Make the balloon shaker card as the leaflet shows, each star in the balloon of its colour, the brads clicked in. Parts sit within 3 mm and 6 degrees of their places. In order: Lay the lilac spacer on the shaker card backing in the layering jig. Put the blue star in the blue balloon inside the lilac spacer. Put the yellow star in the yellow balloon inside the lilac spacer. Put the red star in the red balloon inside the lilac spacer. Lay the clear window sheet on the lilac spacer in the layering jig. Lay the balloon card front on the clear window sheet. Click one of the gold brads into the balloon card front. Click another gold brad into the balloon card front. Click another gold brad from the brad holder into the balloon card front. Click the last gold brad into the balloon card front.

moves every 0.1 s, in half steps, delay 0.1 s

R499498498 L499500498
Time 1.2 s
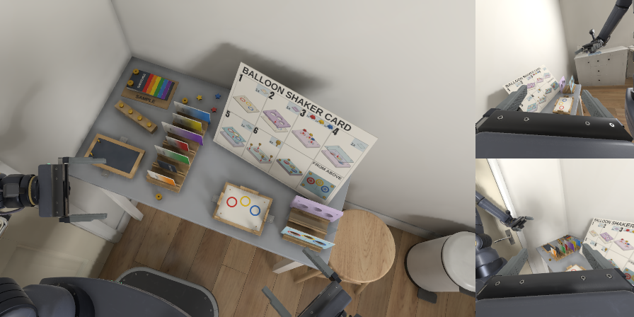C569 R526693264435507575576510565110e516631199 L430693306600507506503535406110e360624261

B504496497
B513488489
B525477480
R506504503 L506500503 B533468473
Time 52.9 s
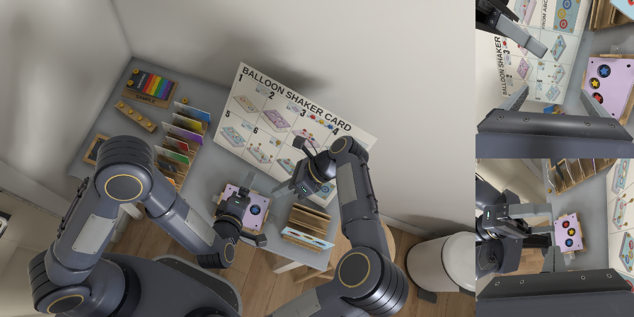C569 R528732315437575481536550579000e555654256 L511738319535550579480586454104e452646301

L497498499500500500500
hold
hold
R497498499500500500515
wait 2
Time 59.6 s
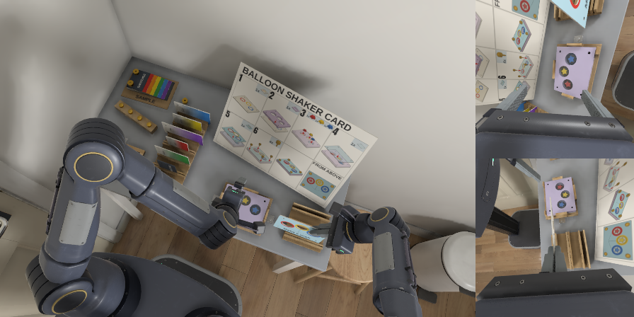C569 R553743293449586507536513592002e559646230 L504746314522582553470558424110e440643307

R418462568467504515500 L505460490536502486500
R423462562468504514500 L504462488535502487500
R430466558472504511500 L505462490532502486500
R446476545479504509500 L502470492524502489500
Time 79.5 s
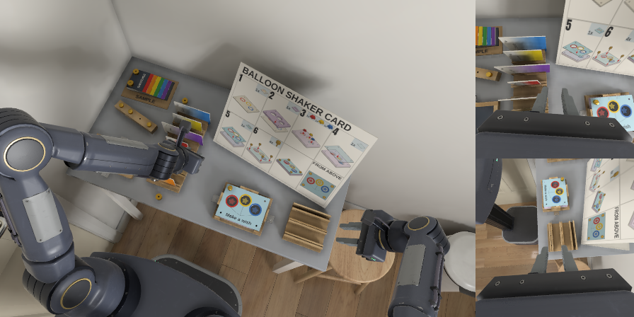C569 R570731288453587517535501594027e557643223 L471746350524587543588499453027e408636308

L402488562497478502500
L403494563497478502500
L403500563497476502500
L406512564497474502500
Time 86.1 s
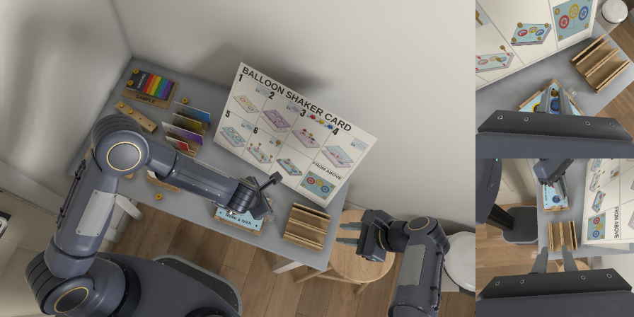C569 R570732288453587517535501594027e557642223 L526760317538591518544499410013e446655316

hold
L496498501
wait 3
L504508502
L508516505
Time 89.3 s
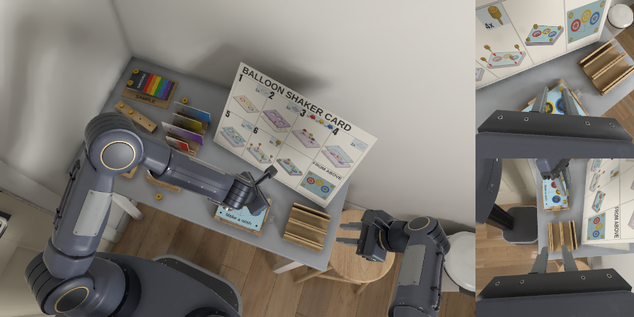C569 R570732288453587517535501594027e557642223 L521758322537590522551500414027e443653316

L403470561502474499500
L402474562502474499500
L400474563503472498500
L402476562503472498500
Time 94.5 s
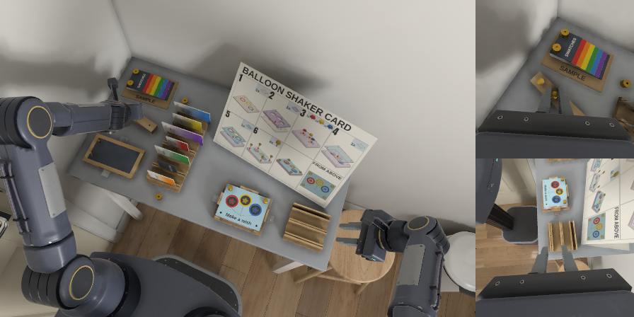C569 R570731288453587517535501594027e557643223 L417768395497584553600499507013e399653325

L505456492502502499500
L518436476502510499500
L533428455500518500500
L548430438500522500500
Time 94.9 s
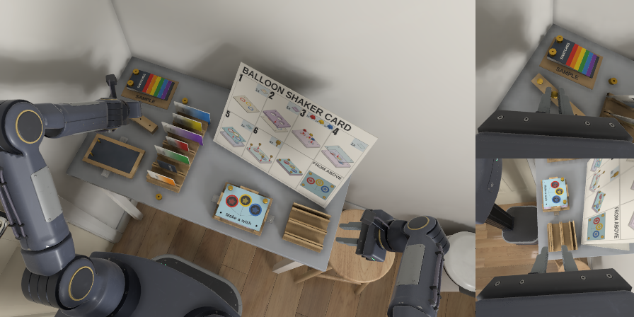C569 R570731288453587517535501594027e557643223 L419760393498584554600499504013e398647320

L556438428500522500500
L559450426498522501500
L566456421498522501500
L568464417500524500500
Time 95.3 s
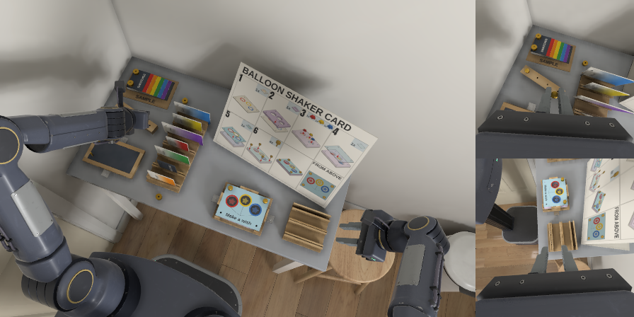C569 R570731288453587517535501594027e557643223 L432746378508584553599500486013e396637308

L568470417500524500500
L568476417500524500500
L570484416500524500500
L571492415499526498500
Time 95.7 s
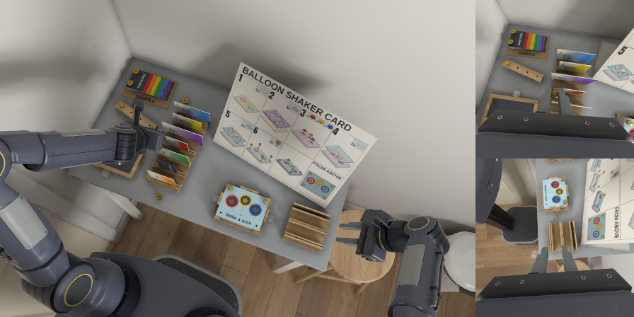C569 R570731288453587517535501594027e557643223 L445740363515584552596500472013e396631300

L571498415499526498500
L571506415500526500500
L573512414500526500500
L571518418500524500500
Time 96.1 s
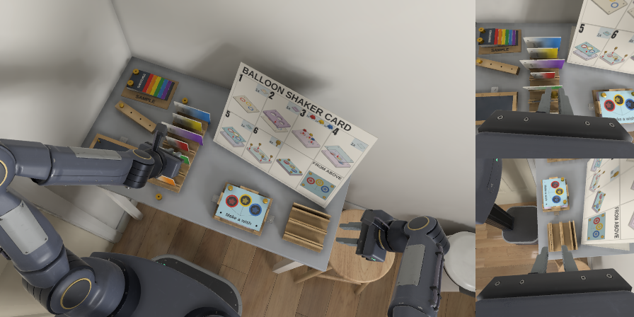C569 R570731288453587517535501594027e557643223 L462740343526584548588500453013e400630298

L570524416500524500500e545516528
L568530417500524500500e556522535
L569536419499524498500
L567540423499522498500
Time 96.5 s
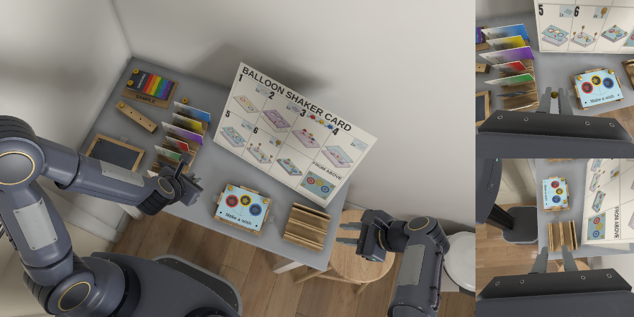C569 R570731288453587517535501594027e557643223 L477746326533584543578501438013e410632303

L562544426500520500500
L553544434500518500500
L541542449499516498500
L527538465499514498500
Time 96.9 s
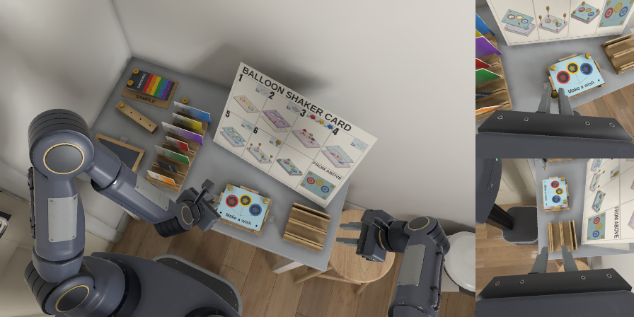C569 R570732288453587517535501594027e557643223 L490755312539584537569500428013e426640310

L514528481500510500500
L505516490
hold
hold
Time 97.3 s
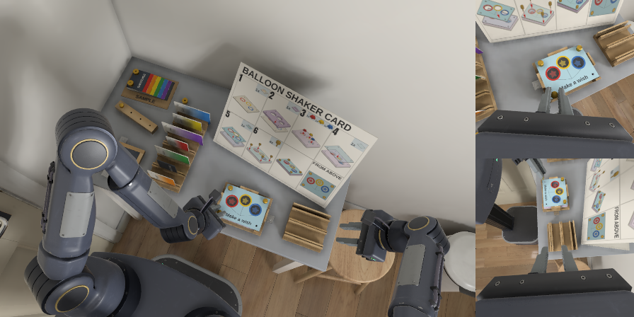C569 R570732288453587517535501594027e557643223 L493760308541584535565500424013e434646314

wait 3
L496498501
L494498502
L496500501
hold
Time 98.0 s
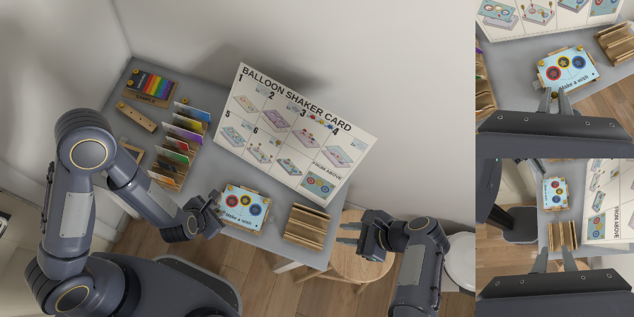C569 R570732288453587517535501594027e557643223 L492760309541584535565500424013e433646314

hold
L503506505
L508514509
L507520507
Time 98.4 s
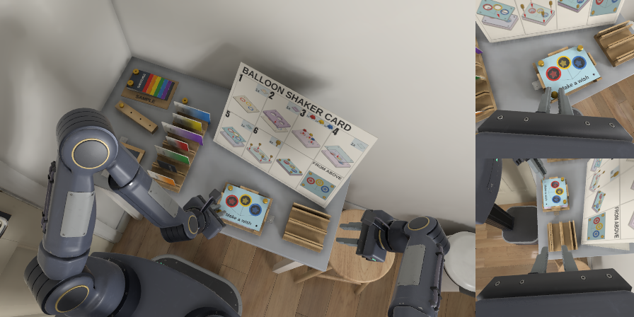C569 R570732288453587517535501594027e557643223 L493761309541584535565500424013e434646314

L503522501
L499520498
L499520498
L497518499
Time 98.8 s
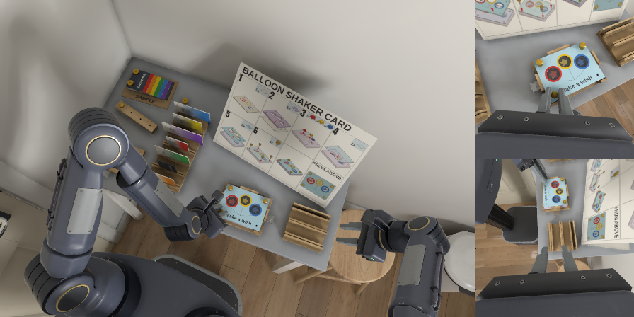C569 R570732288453587517535501594027e557643223 L494766310541584535565500424013e437651317

L497522499
L497522499
hold
L497520499
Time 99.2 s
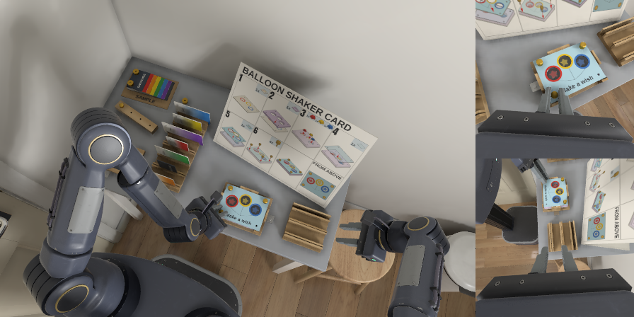C569 R570732288453587517535501594027e557643223 L494766310542583536565500424014e438652319

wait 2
L497512499
L497508499
L497502499
L497498499498500501514
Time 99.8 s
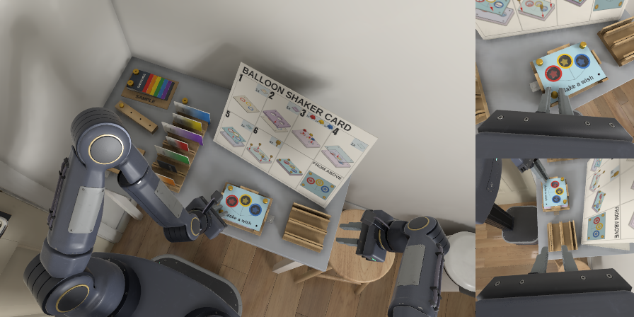C569 R570732288453587517535501594027e557643223 L494766310541584536565500424013e438652318

L497496499
hold
hold
L497494499
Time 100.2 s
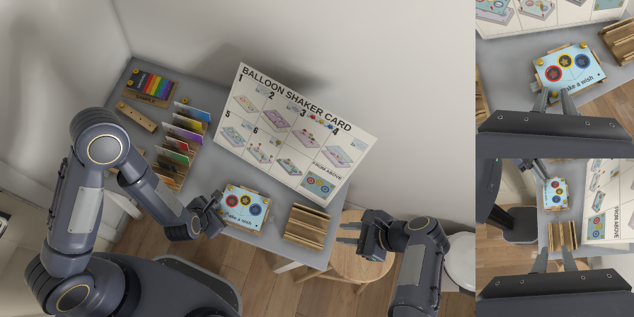C569 R570732288453587517535501594027e557643223 L494766310541584535565500424026e437652318

L494474502500496500500
L487452509500492500500
L464438533500484500500
L442438557500476500500
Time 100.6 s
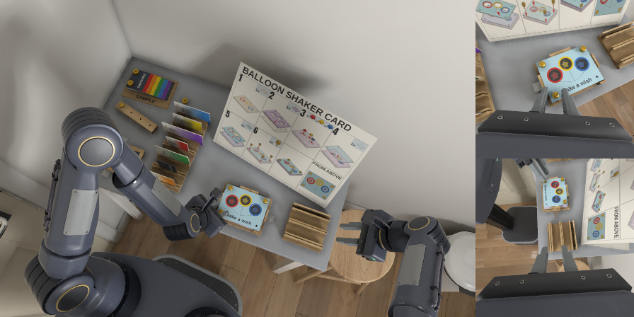C569 R570732288453587517535501594027e557643223 L493761311540584536567500426027e434647315

L427446574500472500500
L424456578500472500500
L421466580500472500500
L419472581500472500500
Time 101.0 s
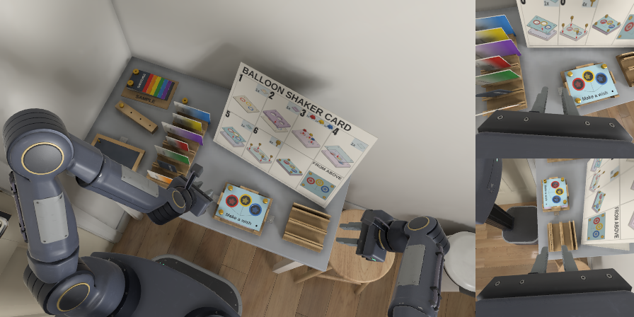C569 R570731288453587517535501594027e557643223 L480750325533584543579500439027e416636308

L416480584500470500500
L417484585500468500500
L415490586503468501500
L418496582503470501500
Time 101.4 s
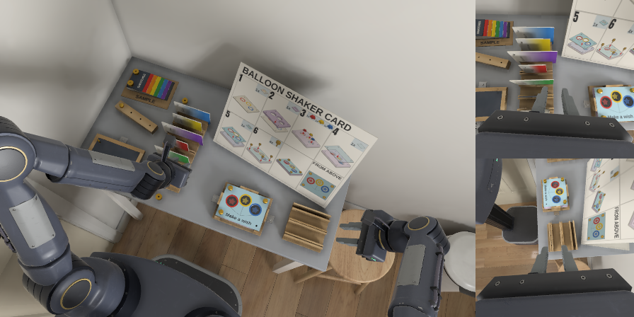C569 R570731288453587517535501594027e557643223 L463745342523584548591499458027e404632303

L414500585500468500500
L415504582500466500500
L415510582500468500500
L417514581501468502500
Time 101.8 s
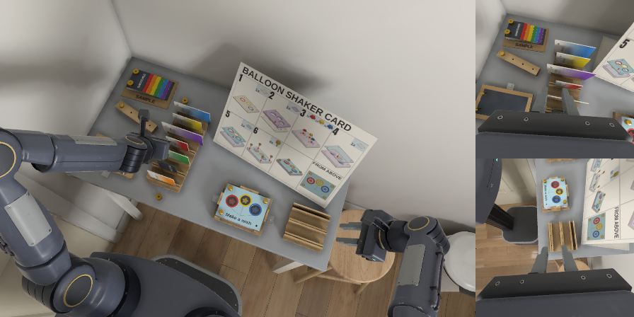C569 R570731288453587517535501594027e557643223 L445745360511584553598499480027e399633304

L417518581500468500500
L417520581502470499500
L418524580502470499500
L422526578501472502500
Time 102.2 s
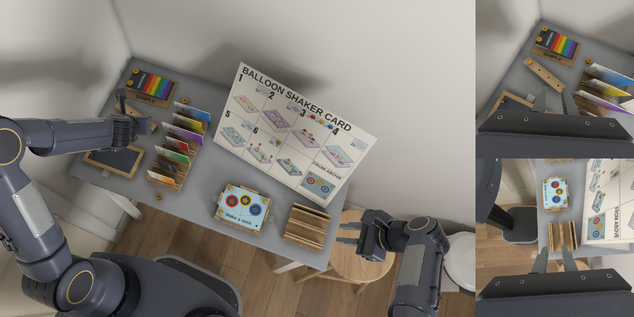C569 R570731288453587517535501594027e557643223 L428749377500584554600499502027e397637309

L432528568501474502500
L442530557500478500500
L460526541502482499500
L474522526502486499500
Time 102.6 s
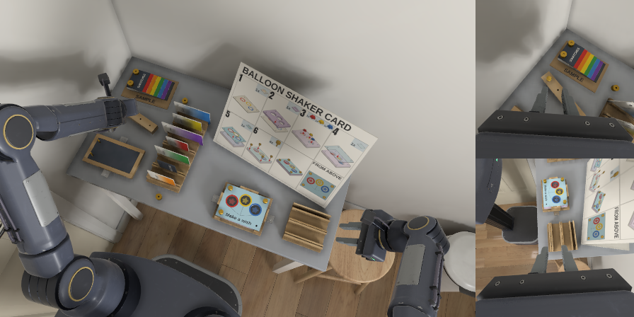C569 R570731288453587517535501594027e557643223 L414755391489584553598500520027e397644317

L489512509
L497504502
hold
hold
